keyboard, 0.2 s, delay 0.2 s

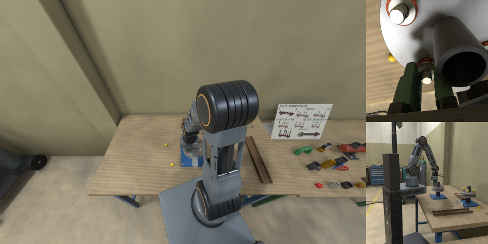R 34 640 368, -1 100 0, 99 1 -13, 18. Base. Head -21 48. Camera 1610, 0 74 67, 100 0 0

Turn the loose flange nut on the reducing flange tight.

> a1 e23 x18
